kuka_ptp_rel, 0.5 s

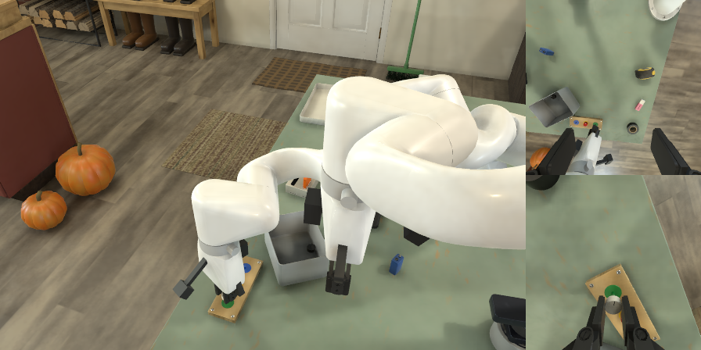R joints 64 56 -45 75 40 65 -40, 596 43 65, 0 1 -100, 81 -58 0, 21. L joints 44 -23 -10 122 -4 81 -144, 367 138 333, 0 0 -100, 0 100 0, 89. Camera 369 558 841, 19 -74 -64, -97 -23 -3

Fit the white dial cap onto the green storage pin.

R: PTP_REL {A1 -0.13, A2 0.92, A3 0.93, A4 0.85, A5 0.47, A6 -1.83, A7 -0.32}
R: GRIP(12.0)
